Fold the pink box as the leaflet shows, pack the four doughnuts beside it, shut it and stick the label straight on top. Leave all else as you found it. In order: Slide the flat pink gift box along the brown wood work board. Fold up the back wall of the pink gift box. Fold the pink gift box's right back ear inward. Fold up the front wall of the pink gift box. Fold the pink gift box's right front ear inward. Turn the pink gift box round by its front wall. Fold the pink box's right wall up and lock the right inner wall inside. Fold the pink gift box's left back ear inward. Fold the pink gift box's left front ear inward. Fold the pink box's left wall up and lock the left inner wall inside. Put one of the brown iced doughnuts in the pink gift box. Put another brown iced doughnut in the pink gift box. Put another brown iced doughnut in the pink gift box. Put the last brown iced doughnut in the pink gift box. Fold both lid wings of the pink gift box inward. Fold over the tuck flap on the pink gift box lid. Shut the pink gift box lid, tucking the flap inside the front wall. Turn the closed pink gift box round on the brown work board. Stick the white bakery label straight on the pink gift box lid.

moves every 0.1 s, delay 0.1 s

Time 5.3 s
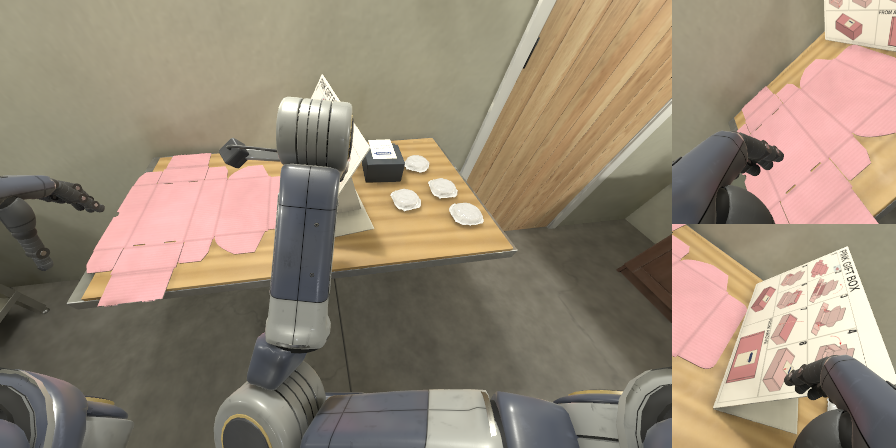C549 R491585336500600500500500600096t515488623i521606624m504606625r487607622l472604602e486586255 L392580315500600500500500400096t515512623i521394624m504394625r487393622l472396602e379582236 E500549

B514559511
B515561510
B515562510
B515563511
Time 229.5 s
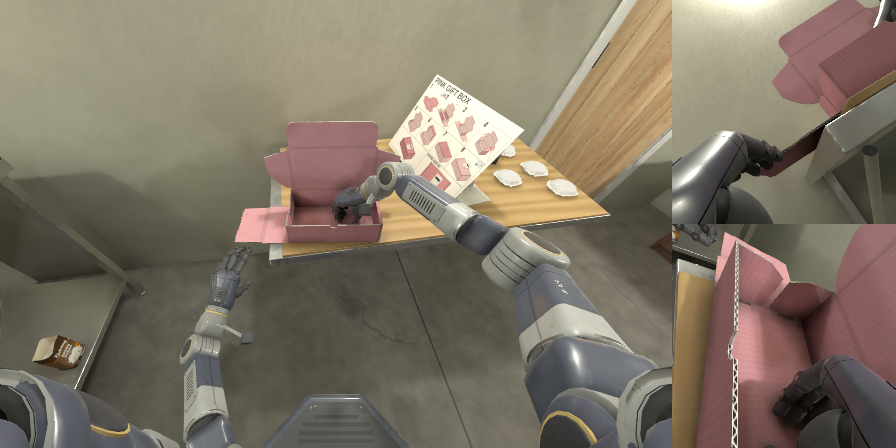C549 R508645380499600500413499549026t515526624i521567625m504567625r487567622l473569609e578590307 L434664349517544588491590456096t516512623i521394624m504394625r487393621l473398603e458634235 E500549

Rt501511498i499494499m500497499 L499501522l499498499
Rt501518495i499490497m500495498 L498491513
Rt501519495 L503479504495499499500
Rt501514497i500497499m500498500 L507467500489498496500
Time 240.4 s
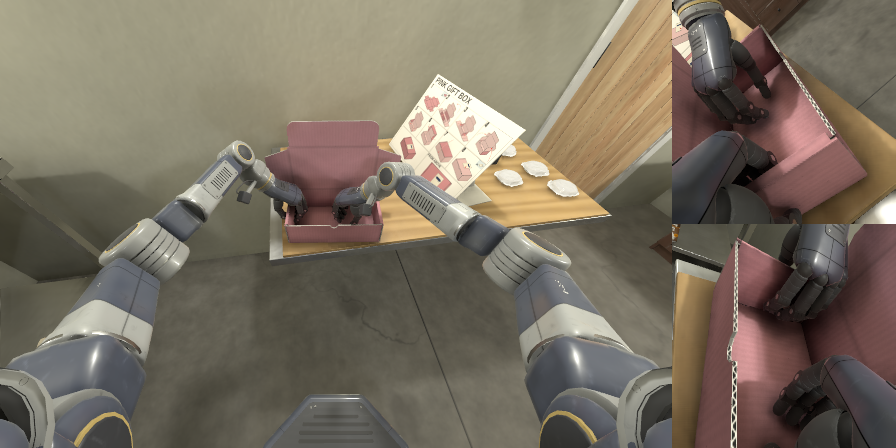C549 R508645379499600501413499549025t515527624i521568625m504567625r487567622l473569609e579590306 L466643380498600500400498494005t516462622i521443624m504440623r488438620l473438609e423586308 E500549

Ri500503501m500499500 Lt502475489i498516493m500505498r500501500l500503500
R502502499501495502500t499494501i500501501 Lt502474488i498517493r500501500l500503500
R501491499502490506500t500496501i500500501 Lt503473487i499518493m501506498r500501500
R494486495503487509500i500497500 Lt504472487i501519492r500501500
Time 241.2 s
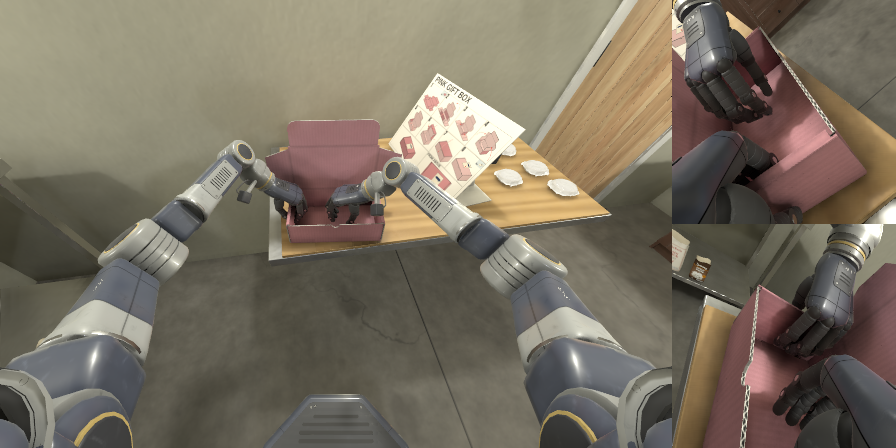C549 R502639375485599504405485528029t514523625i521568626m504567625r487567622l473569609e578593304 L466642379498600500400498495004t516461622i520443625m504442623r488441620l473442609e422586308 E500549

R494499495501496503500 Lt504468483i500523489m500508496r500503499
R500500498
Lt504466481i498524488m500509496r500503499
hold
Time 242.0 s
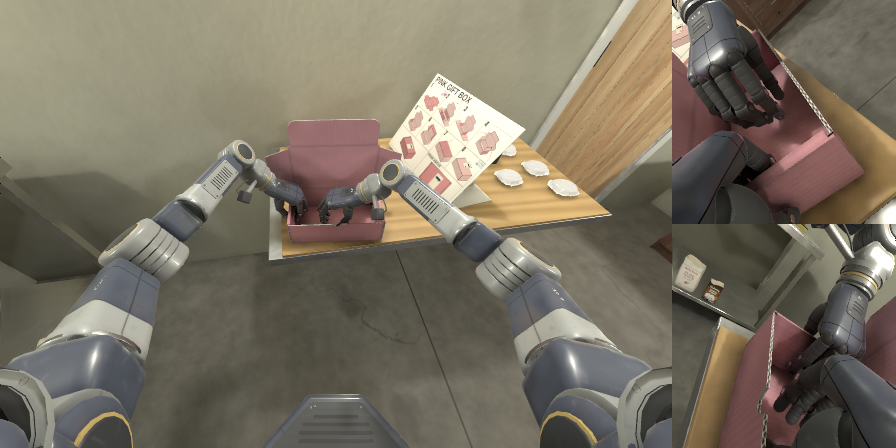C549 R498639372479598504404479519028t528532625i521578627m504571627r487569622l473570609e577595304 L467642379498600500400498495003t515461622i520443625m503442624r488441620l472442609e422586308 E500549

Rt513557456i504542476m501567475r496563478l490540485
Rt494544463l493535481 L500500500500499500500
Rt492522479i501507494r499517487l497517488 Lt506464480i499520490l502504499
Rt492508494i500500501m501503497r500505495l499508493
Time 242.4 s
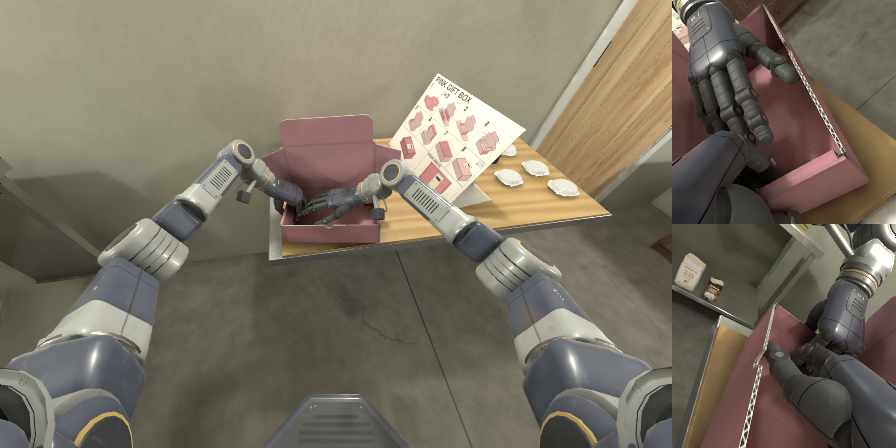C549 R499639373480598504404480519029t564596580i526638602m504642613r482635607l462611596e577595304 L466642380498600500400498495004t514462623i520445625m503443623r488441620l472441609e422586308 E500549

Rt496496507i501493507m501472513r502488508l500499501 Li499522488l501501500
Rt492487515i502479516m501418504r505442517l504470514
Rt485480518i502476516m501401463r508405487l512429502
Rt481483513m501434439r507418448l516426467 L502500498
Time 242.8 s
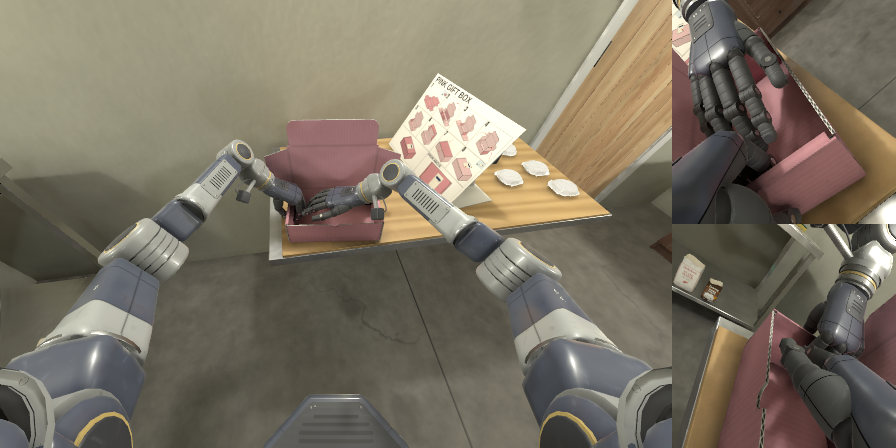C549 R498639372480598504404479519005t554598582i528631609m504606626r484617616l463610597e577595304 L466642380498600500400498495003t515462623i520444625m503443623r488442620l473442609e422586308 E500549

Rt483488507i500490505r504460444l508455453
Rt490496501i500494502r501494470l506491466
Rt496498500m500501495r500500492l503501487
Rt500498500m500500498r500501495l501501495 Lt505466481i500523488m501509495r500503499l499502499
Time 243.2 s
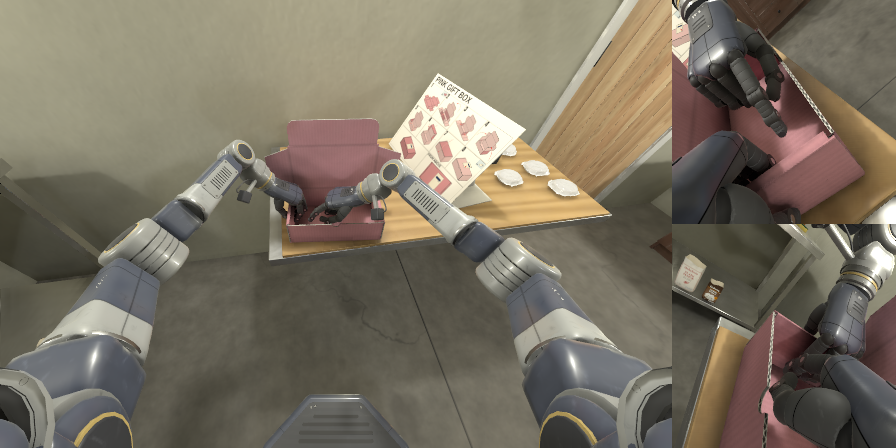C549 R498639372479598504404479519000t533581594i529611621m505540566r490536564l477537560e577595304 L466642379498600500400498495003t515462623i520444625m503443623r488442620l473442609e422586308 E500549

R493506498500498502500r500501495
R483515498501495505500
R477520498501493507500t500499500r500501499
R476521499501493507500
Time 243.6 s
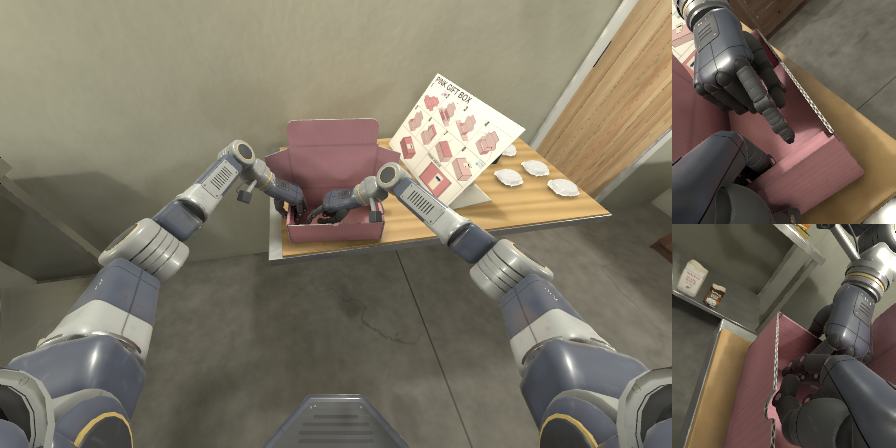C549 R494642372476597504404476515000t533579594i529609621m505540564r490537559l478538555e573596304 L466642379498600500400498495003t515462623i520444625m504443623r487442620l472443609e422586308 E500549

R481515499501495504500
R488508498
R492502498
R493501498
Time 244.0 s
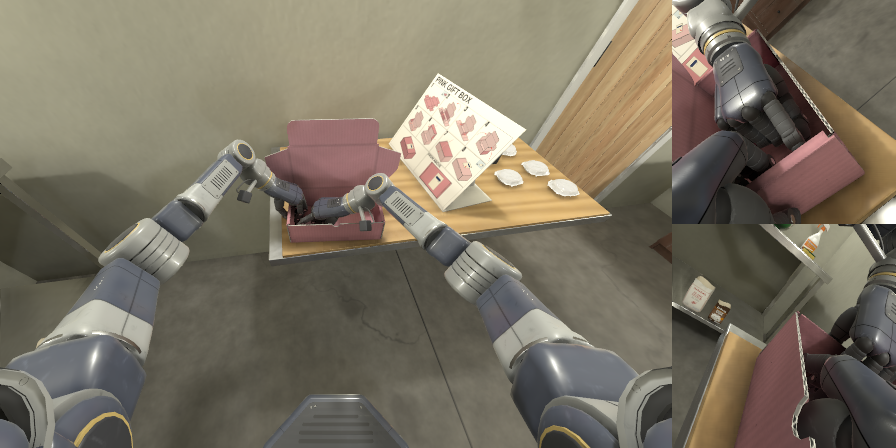C549 R486648372470595503405470508000t533578594i529609621m505540564r490538559l478538555e564599305 L467642379498600500400498495003t515462623i520444625m504443623r487442620l472443609e423586308 E500549

R494501499i500501500
hold
R498500498500500500500i501506499 Lt505466482
L501500499
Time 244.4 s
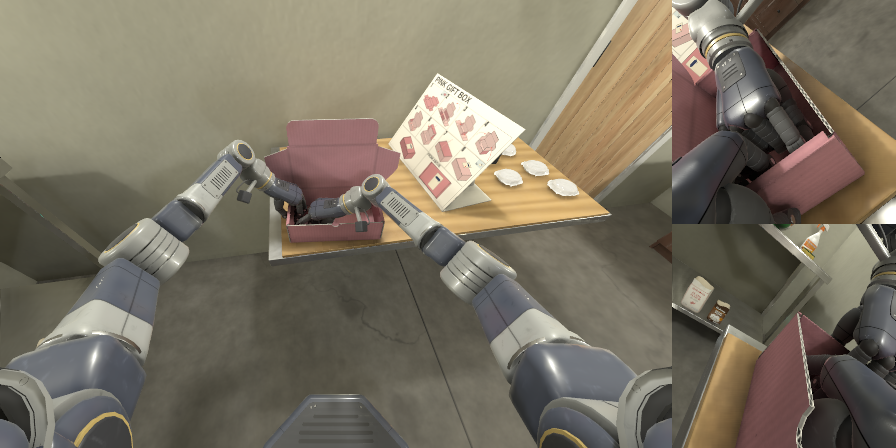C549 R484649372469595503405469508000t533578594i528604623m505540564r490538559l478538555e562599306 L466642379498600500400498495003t515462623i520444625m504443623r487442620l472443609e422586308 E500549

hold
R498501498
R498503498i501509496 Lt504470486i500521490
R497505498 Lt501485494i500510496m500504498r500501500l500501500
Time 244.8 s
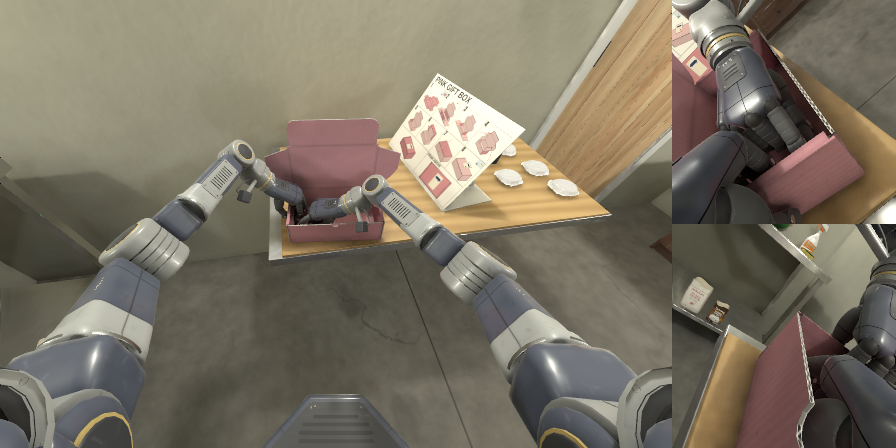C549 R484649372469595503405469508000t533578594i528605623m505540564r490538559l478538555e562599306 L466642380498600500400498495003t515462623i520444625m504443623r487442620l472443609e422586308 E500549

R497505498i501508497 L501499499500500501500t500500499i500499500m500499500r500499500l500499500
Ri501509497 L501498499500500502500t500501500i500498500m500498500r500498500l500498500
R498502498i501508497 L502498499t500502500i500496500m500497500r500497500l500497500
Ri501507497 L502498498500499501500t501501499i500495500m500496500r500496500l500496500
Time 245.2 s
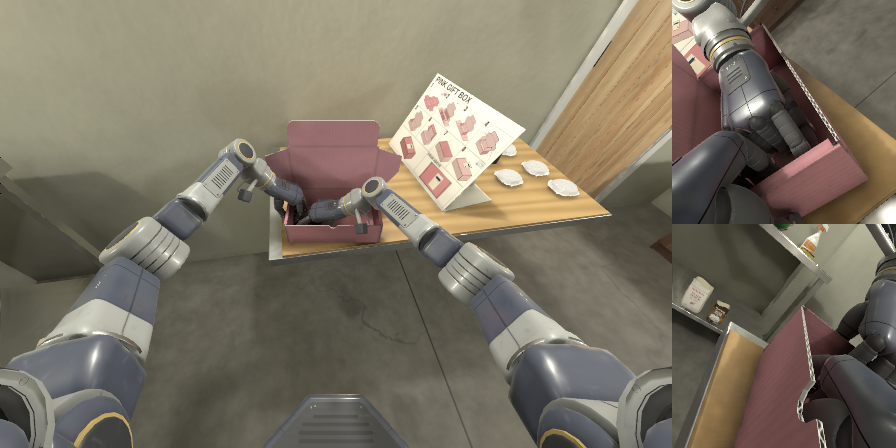C549 R484651372469595502405469508000t533578594i528610621m505540564r490538559l478538555e561599305 L466642380496600500400496495009t515467624i520443624m504442623r487441620l472442609e423586308 E500549

L502497498500499502500t501508500i500490501m500490501r500490501l499488500
L502497498t501510500i500490501m500490502r500490501l499488500
L502496498500500501500t501509500i501492500l500490500
Ri501501499 L500486498500500498500t500506500i501496500
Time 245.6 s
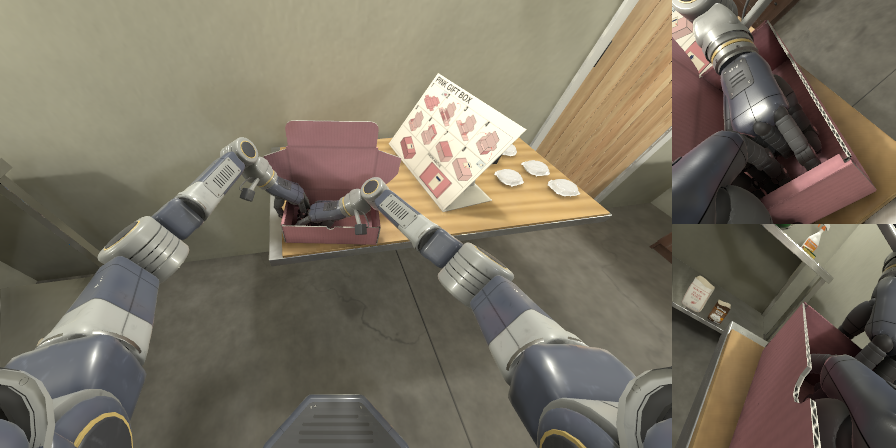C549 R484651372469595502405469508000t533578594i529615619m505540564r490538559l478538555e561599305 L467641379494600499400494494030t515477624i520432625m504432625r487431621l472429609e423585308 E500549

Ri500499500 L499470497501501494500t500501500m500499500
Ri500495502 L498460496501501491500t500498500r500499500e488490498
Ri499495502 L498458496501501490500e489489499
L491472495500501493500m501499500e490492498
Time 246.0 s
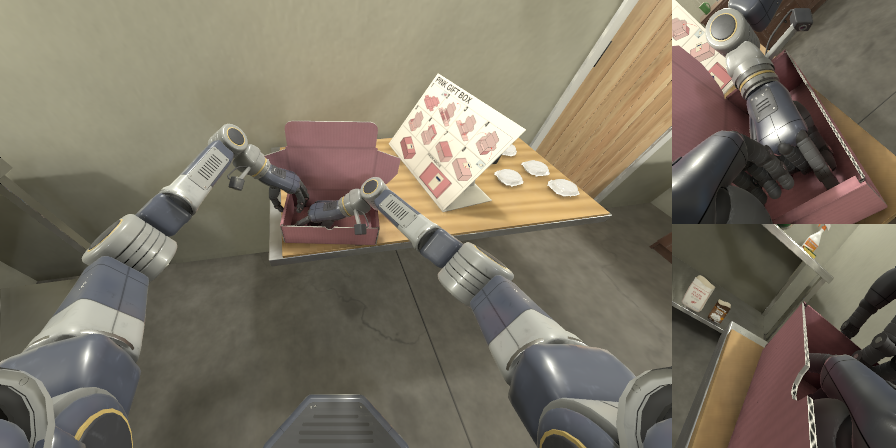C549 R484651372469595503405469508000t533578594i529613620m505540564r490538559l478538555e561599305 L467628379504600500400504495034t515479624i521430625m503430625r487429621l472427609e419583307 E500549

Ri499497501 L482491494
L484501495500500499500t500499501
L493502497
Ri500497502
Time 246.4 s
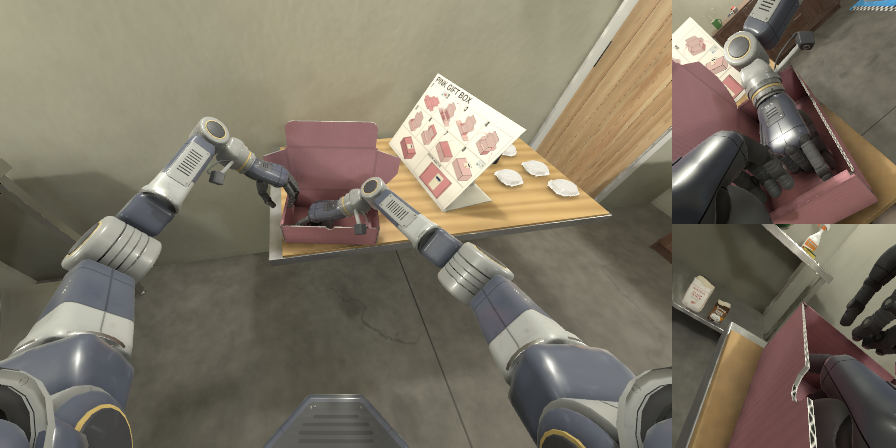C549 R484651372469595503405469508000t533578594i529611620m505540564r490538559l478538555e561599305 L461624377509600501400509496033t515477624i521430625m504429625r487429621l472427609e414582305 E500549

hold
R501500499i500496502
Ri500497501 L500499499
L498499499500501500500
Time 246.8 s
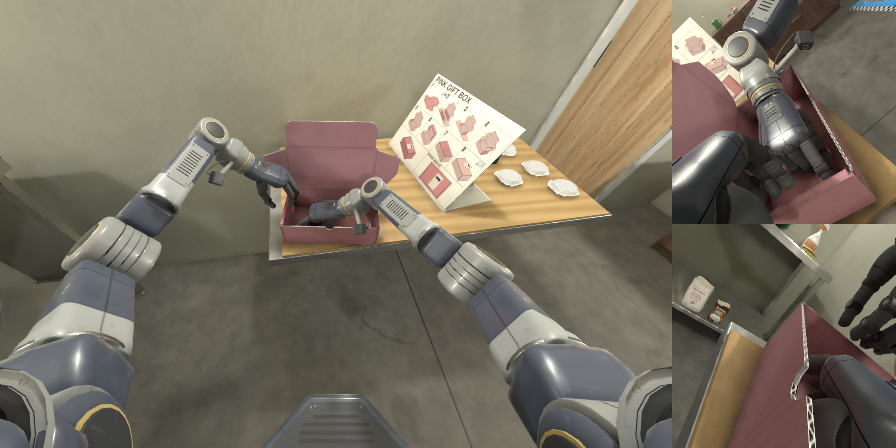C549 R484651372469595503405469508000t533578594i529611621m505540564r490538559l478538555e561599305 L461624377509600501400509496033t516477625i521430625m504429625r487429621l472427609e413582305 E500549

L494500500500505500500
Ri499496501 L491502500500507500500
L494504500500505500500
L498507499
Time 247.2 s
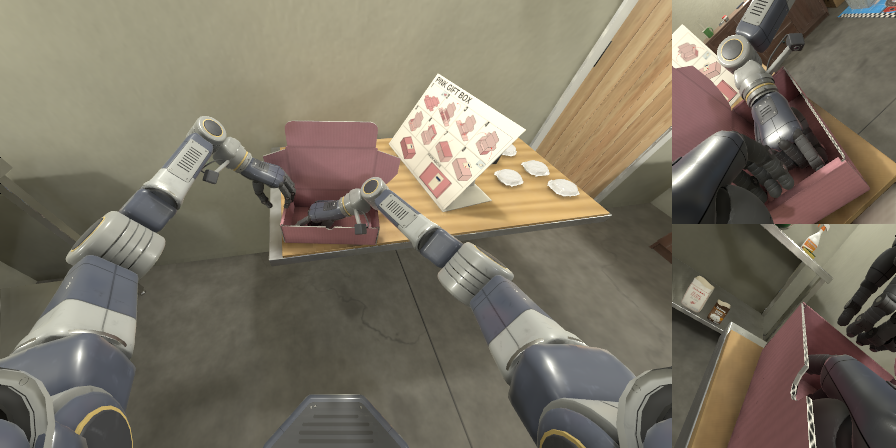C549 R484651372469595503405469508000t533578594i529611621m505540564r490538559l478538555e561599305 L458625377509600500400509502033t516477625i521430625m504429625r487429621l472427609e415581307 E500549

L501507498
Ri499495502 L500509498
L500512498m499499501
L500515498m499499502
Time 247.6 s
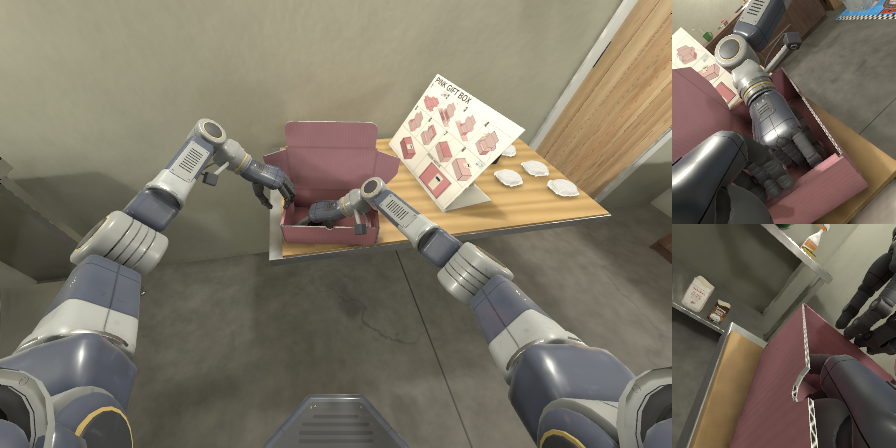C549 R484651372469595503405469508000t533578594i528610621m505540564r490538559l478538555e561599306 L458626378510599501401510503032t516477625i521430625m504430624r487429621l472427609e416581308 E500549

L499518499i500498501
L498519499i501497501m500498503
L498519499m500497504
Ri501497501 Li501496501m500496504
